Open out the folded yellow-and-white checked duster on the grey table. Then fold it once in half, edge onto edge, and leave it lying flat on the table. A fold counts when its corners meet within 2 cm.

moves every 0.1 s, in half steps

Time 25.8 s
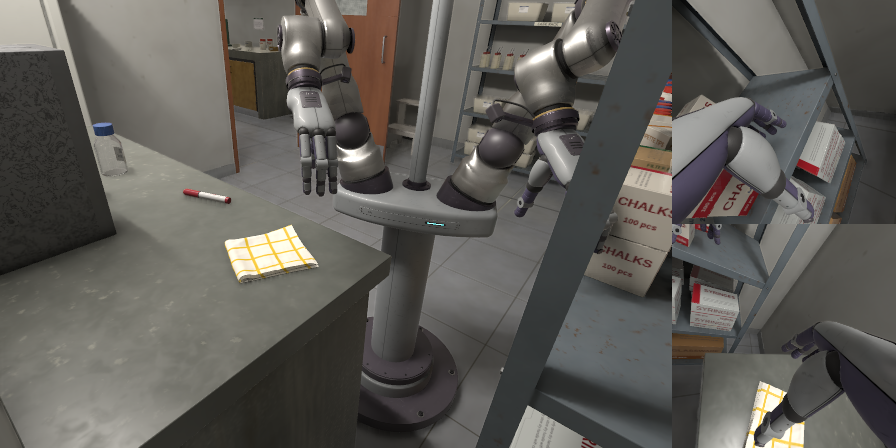C530 R494567411500600500523500403105t516488636i528615637m506616638r482616634 L587575378500600501476499597105t517512636i528385637m506384638r482384634

hold
Rm500498500
Rm500480500r501490502
Rm500458495r504459498
Rm500436476r506431479
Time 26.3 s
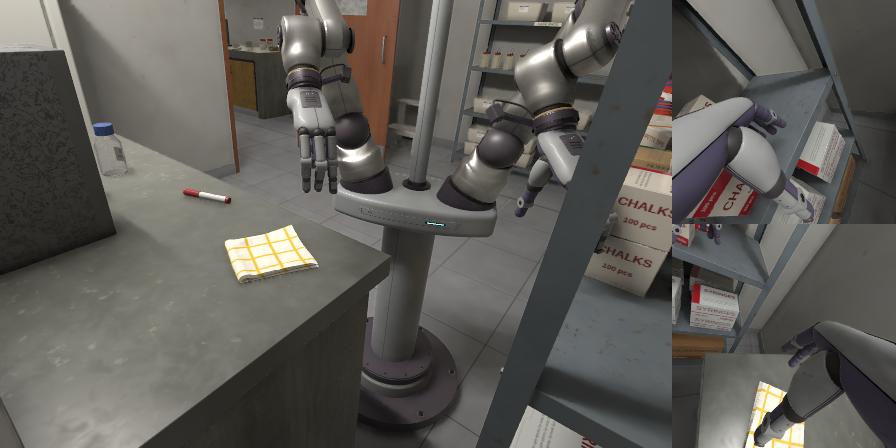C530 R494567411500600500523500403096t516488636i528615637m506585636r485590635 L587575378500600501476499597105t517512636i528385637m506384638r482384634

Rm500441461r505431459
Rr503458464
Rr501482474
Rr500495488
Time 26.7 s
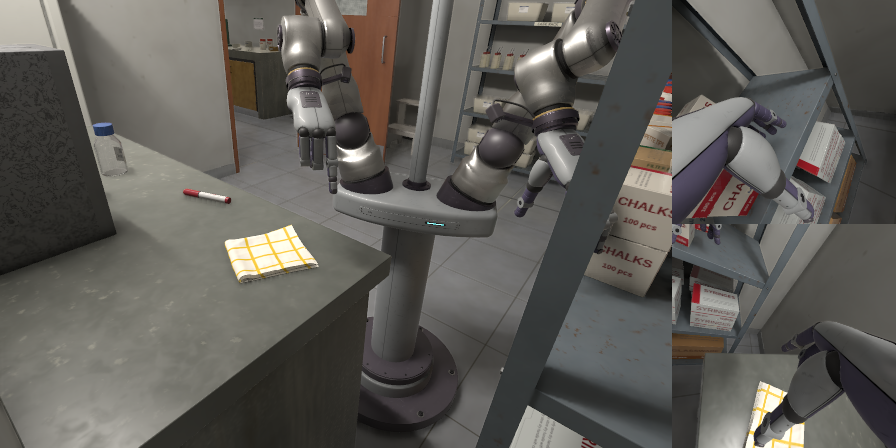C530 R494567411500600500523500403072t517488636i528615637m506537600r489532594 L587575378500600501476499597105t517512636i528385637m506384638r482384634

Ri500499500r500497492
R497502500500504500500t500505501i500495501r500499496
R494506498500510500500i499493501
R488512495500520500500t500505501i499493501
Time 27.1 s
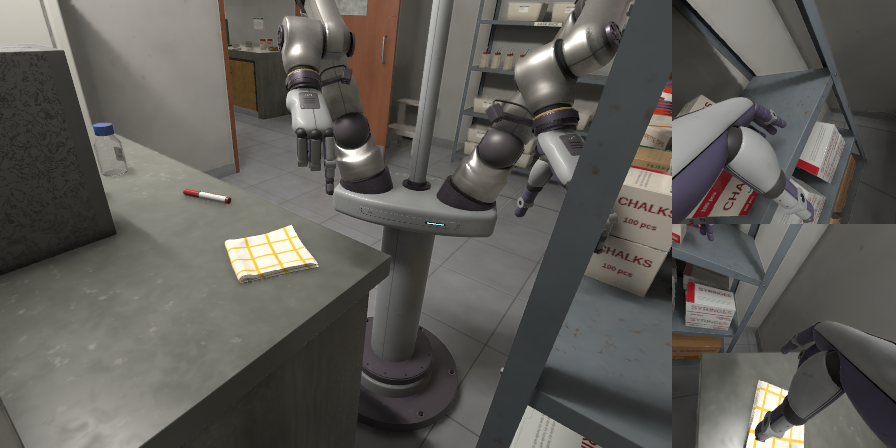C530 R494567411500600500519500402065t517492637i528610638m506537599r489531589 L587575378500600501476499597105t517512636i528385637m506384638r482384634

R484520494500530500500t500506500i500495500
R481522495500534500500i500496500
R481524495500536500500t500505500i500496500
R482522493500536500500t500505500i500496500
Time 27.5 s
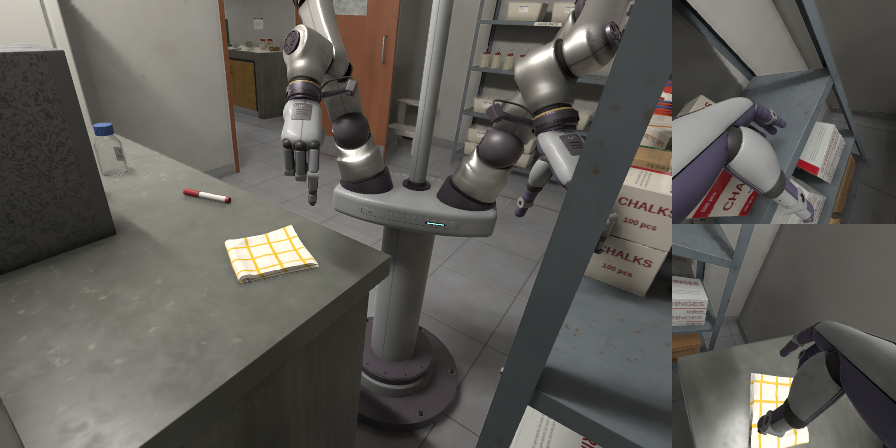C530 R489573410500600501492501400055t517498637i527603638m505537599r489531588 L587575378500600501476499597105t517512636i528385637m505384638r482384634

R481522492500536500500t500505500i500496500
R480524493500538500500t500505500i500496500
R480524493499538502500t500505500i500496500
R481522492499538502500t500505500i500496500
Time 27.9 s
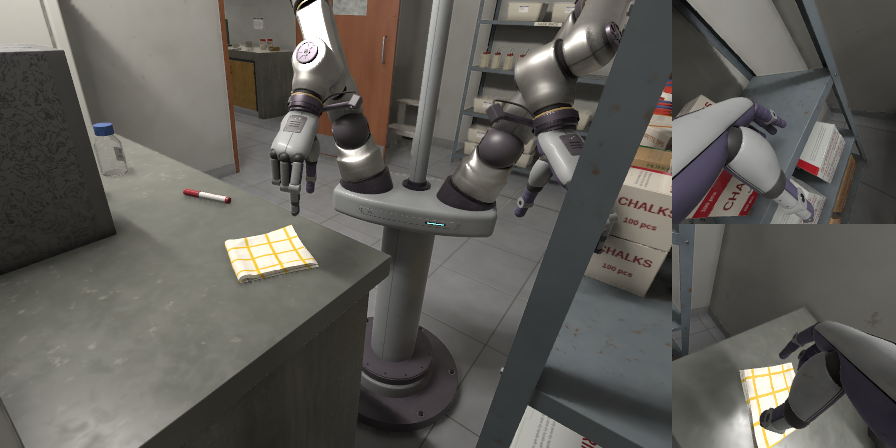C530 R485578408499600500464500407046t517504637i527598638m505537599r489531588 L587575378500600501476499597105t517512636i528385637m506384638r482384634

R481522492498536499500t500505500i500496500
R480522493498536499500t500505500i500496500
R480522493500538500500t500505500i500496500
R481522492502538501500t500504500i500496500
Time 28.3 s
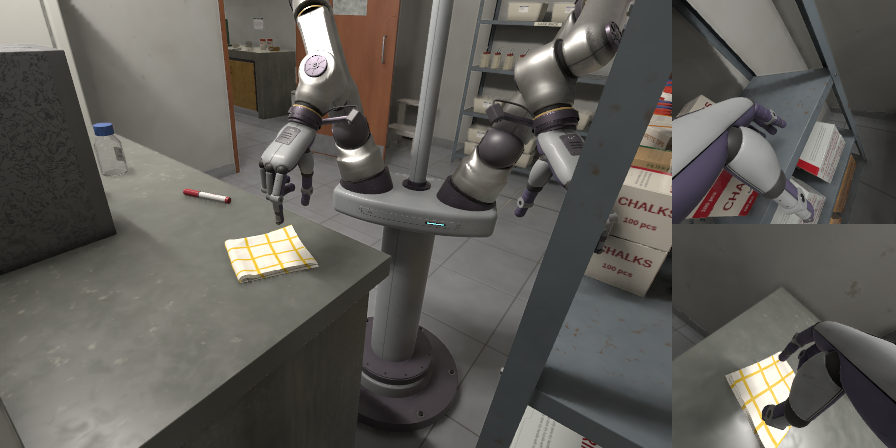C530 R481582407500600500440500420038t517510637i526594638m505537599r489531588 L587575378500600501476499597105t517512636i528385637m505384638r482384634

R480524493500536500500t500504500i500496500
R480524493499536502500t500504500i500496500
R480524493500538500500t500504500i500496500
R482522493500536500500t500503500i500496500
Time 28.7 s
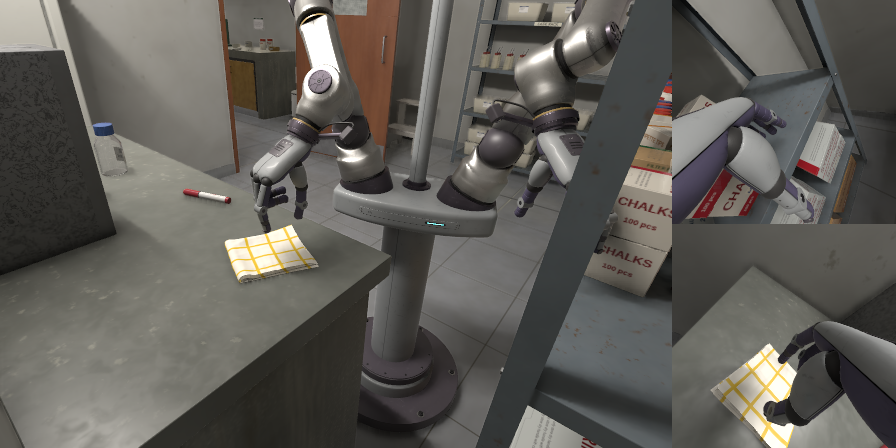C530 R476588405501600500420500440031t517515637i526589638m505537599r489531588 L587575378500600501476499597105t517512636i528385637m506384638r482384634

R481522495502536501500t500503500i500495500
R481524492502536501500t500503500i500495500
R481524492500536500500t500503500i500495500
R484518494499530502500t500503500i500494500
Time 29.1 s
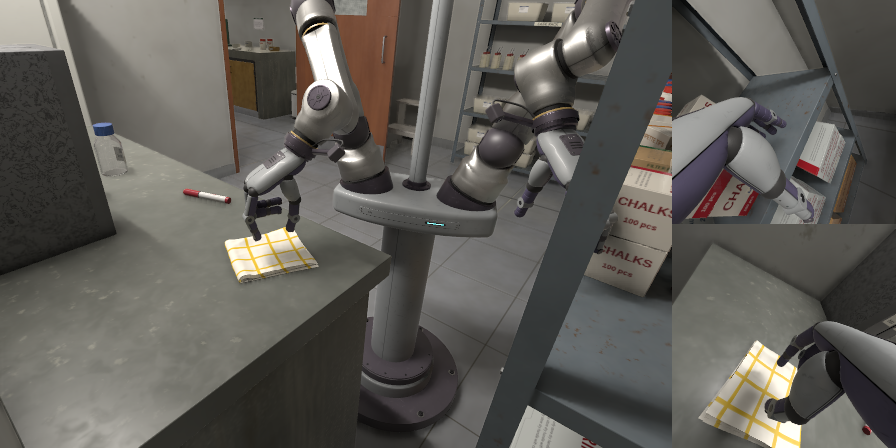C530 R472593404501600500407501464025t517518637i525583638m505537599r489531588 L587575378500600501476499597105t517512636i528385637m505384638r482384634

R490512497500522503500t500504500i500494500
R494508498502512501500t500504500i500494500
Rt500504500i500494500
Rt500504500i500494500
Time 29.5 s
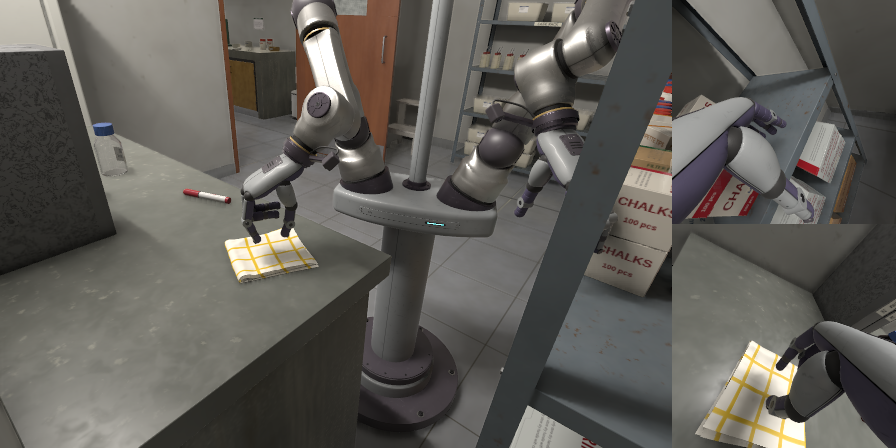C530 R471594403500600500404500471017t517522637i525575638m506537599r489531588 L587575378500600501476499597105t517512636i528385637m506384638r482384634

Rt500504500i500494500
Rt500504500i500494500
Rt500505500i500494500
Rt500505500i500494500
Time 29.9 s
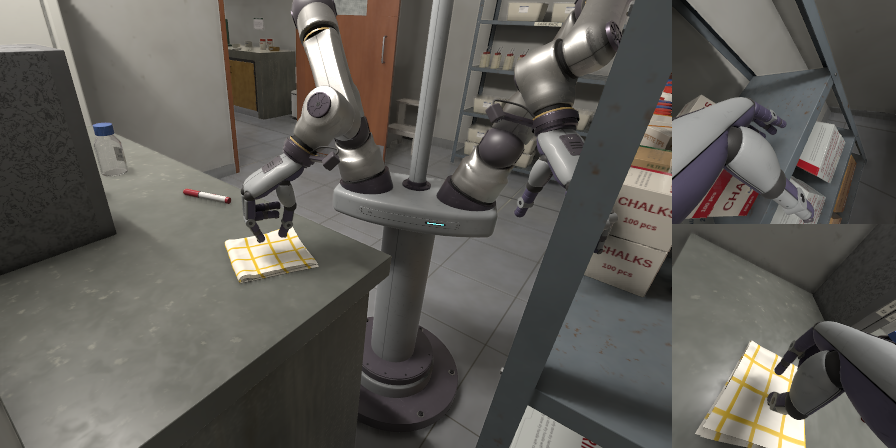C530 R471594403500600500404500471008t517527637i524568638m506537599r489531588 L587575378500600501476499597105t517512636i528385637m505384638r482384634

Rt499505500i499494500
Rt499505500i499494500
Rt500505500i500494500
Rt500505500i499494500
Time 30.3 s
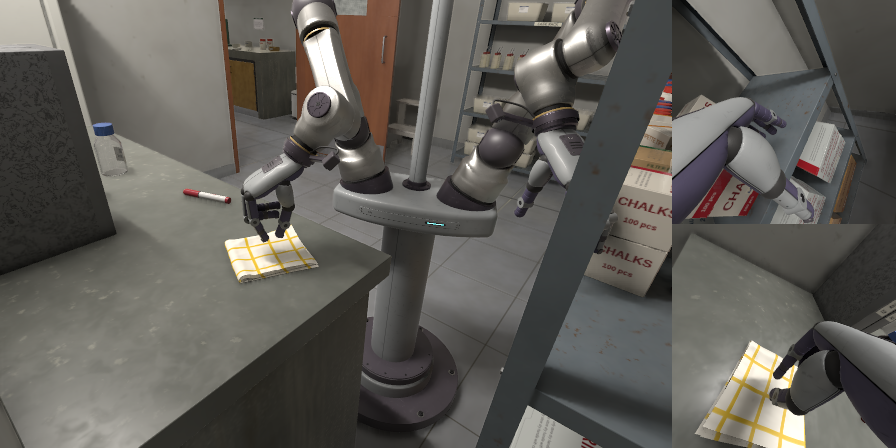C530 R471594403500600500404500471000t516533637i523560639m506537599r489531588 L587575378500600501476499597105t517512636i528385637m505384638r482384634

Rt500505500i499494500
Rt500505500
Rt500505500
R499506502t500506500
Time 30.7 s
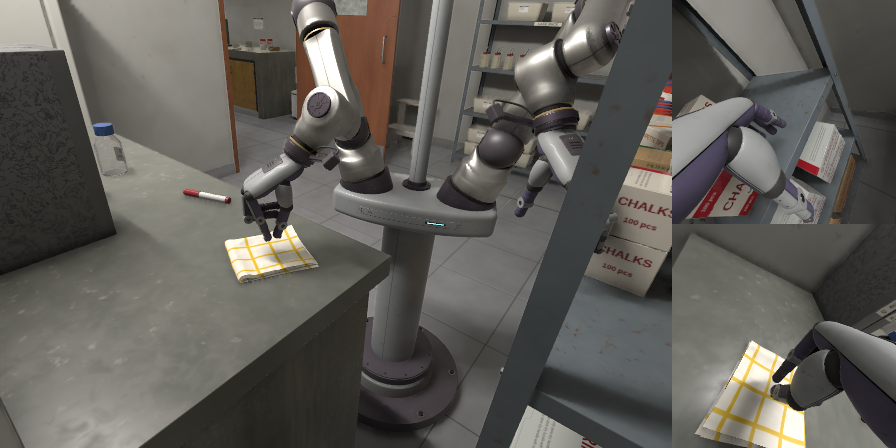C530 R471594403500600500404500471000t517538637i523555638m506537599r489531588 L587575378500600501476499597105t517512636i528385637m505384638r482384634

R496514505t500506500
R494526510t500507499
R491536514t499508499m500499499
R490536512t499506498i500496499m500498498r500500499
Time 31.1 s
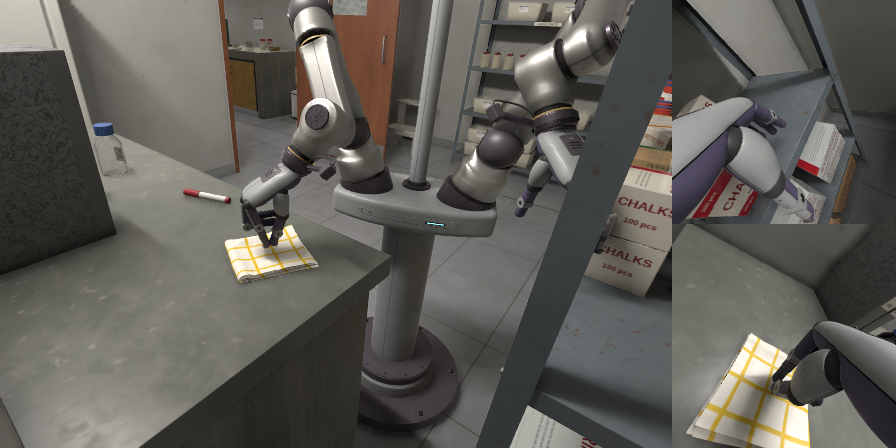C530 R469600406500600501404500471000t518542638i523556638m505537600r489531588 L587575378500600501476499597105t517512636i528385637m505384638r482384634

R495532509t499506498i500495498m500498495r500499495
R498524506t499505498i500496498
R499516502m500498495r500499495
Rt500513495i499486494m500498495r500499496
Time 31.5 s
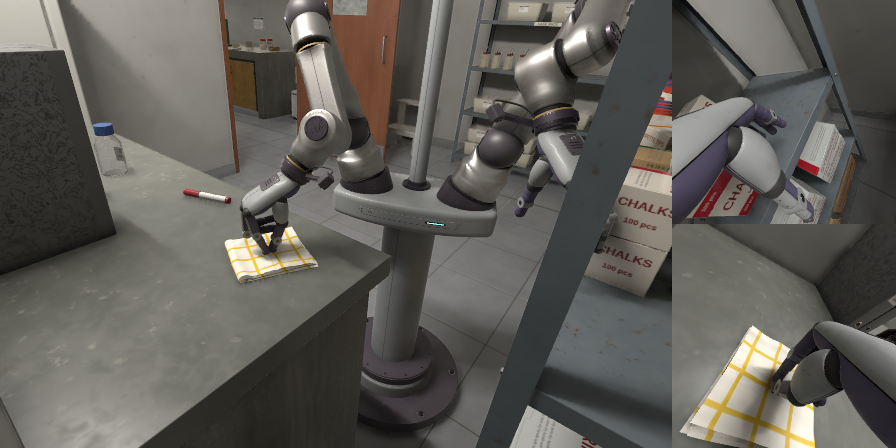C530 R469604406500600500404500471000t518542637i523554637m506537597r489530583 L587575378500600501476499597105t517512636i528385637m505384638r482384634

Rt502528488i498471485m500498495r500499496
Rt505541478i497460473m500498495r500499495
R499506502i497460472m500498495r500499495
R499506502m500498495r500499495
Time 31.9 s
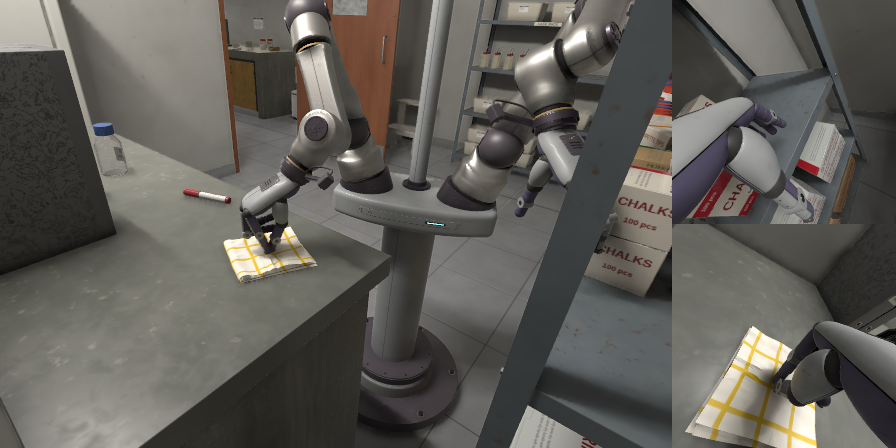C530 R469604406500600500404500471000t515544636i522551637m505537596r489528577 L587575378500600501476499597105t517512636i528385637m506384638r482384634

Rt507540478r500499495
R502506501500500500500m500498495r500500495
R509506502500496500500r500500496
R519504505500490500500t507540478r500500497
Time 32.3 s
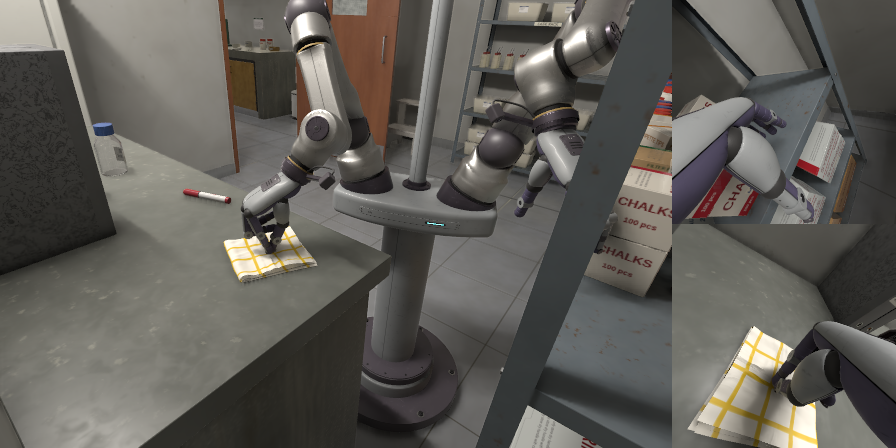C530 R470604406500600500405500469000t515545636i522551637m506537595r489528571 L587575378500600501476499597105t517512636i528385637m505384638r482384634

R533504507500480500500m500498495
R545504509500474500500
R552504510500470500500
R555504509501468498500
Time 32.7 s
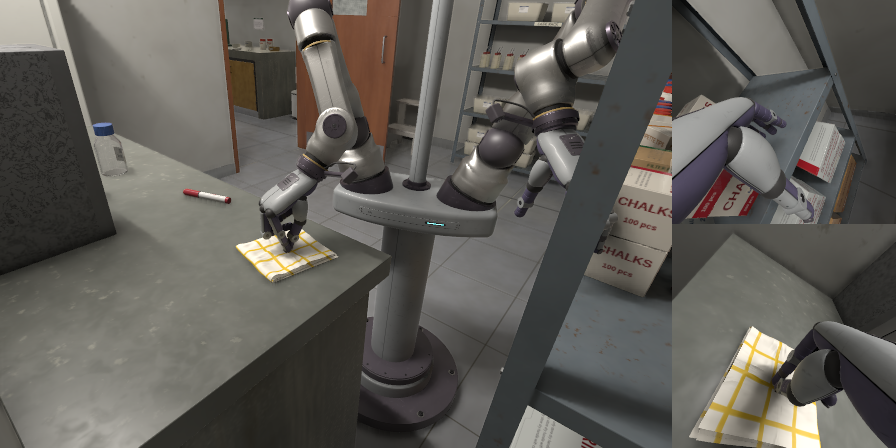C530 R479604408500600500413499451000t515545636i522551637m506537595r489528570 L587575378500600501476499597105t517512636i528385637m506384638r482384634

R552504510501470498500
R548504509500472500500
R536504507500478500500
R523504504501486498500
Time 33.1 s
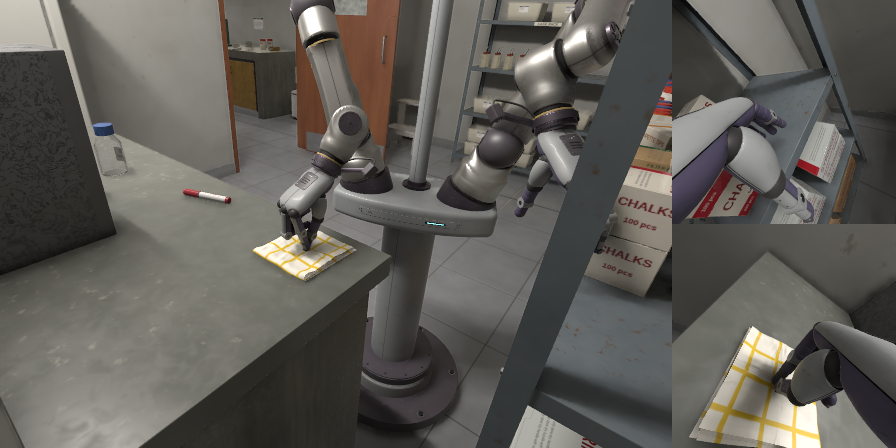C530 R488604410499600500423499436000t515545636i522551637m506537595r489528570 L587575378500600501476499597105t517512636i528385637m505384638r482384634

R512504502m500498495
hold
hold
R502496501t507538480i497463474m500499496
R502486501t505521490i498480488m500498498r500500505
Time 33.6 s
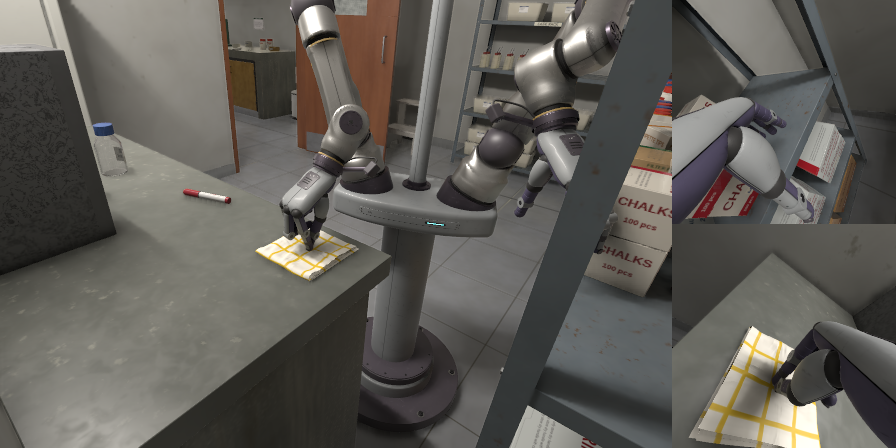C530 R489604410500600500424500435000t515545636i522551637m506538595r489528570 L587575378500600501476499597105t517512636i528385637m505384638r482384634

R503472500500502500500t502490500i501512501m500498500r500501512
R506462500500506500500t502470501i503531502m500499500r500502515
R516466500500514500500t500470501i503532502m500499501r500502512
R526474501500524500500i502527501m500500503r500502507
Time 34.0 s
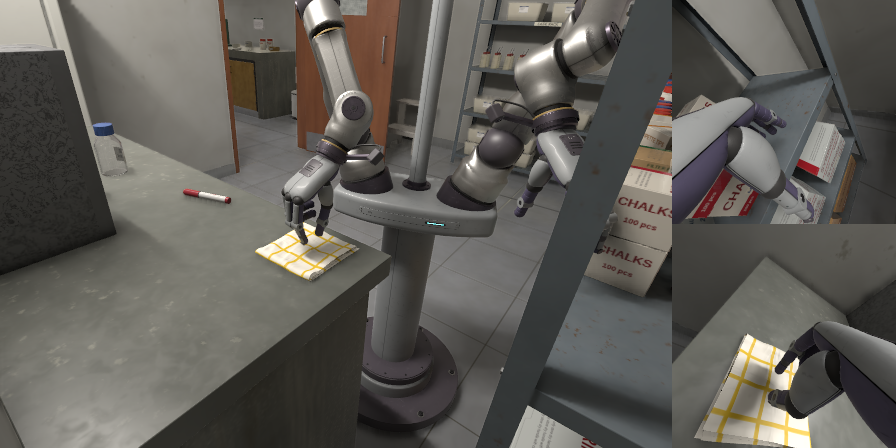C530 R491597410501600500421501439017t517523637i525576639m505537595r489529585 L587575378500600501476499597105t517512636i528385637m506384638r482384634

R533482501500530500500i501513499
R536484504500534500500t500497500m500500502
R536486504502534501500
R537486502503536500500
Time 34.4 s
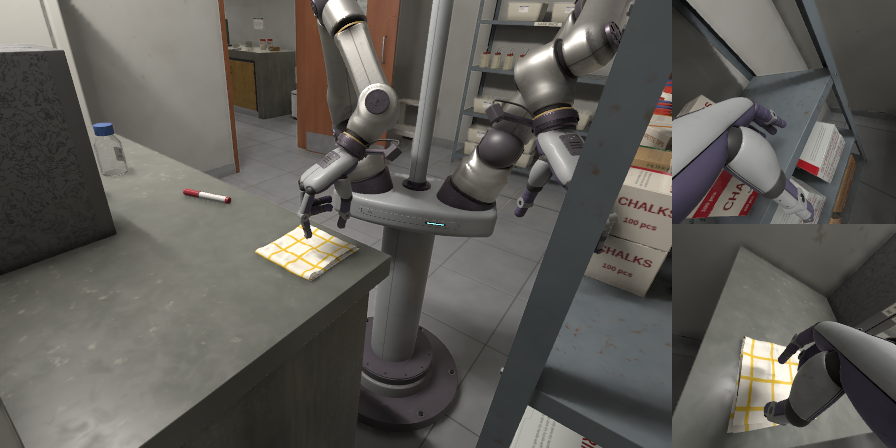C530 R498593411501600500408501460033t516513637i526589638m506536598r489530588 L587575378500600501476499597105t517512636i528385637m505384638r482384634

R534486503501534498500
R533488504500532500500
R527490502500524500500
R518494500501516498500
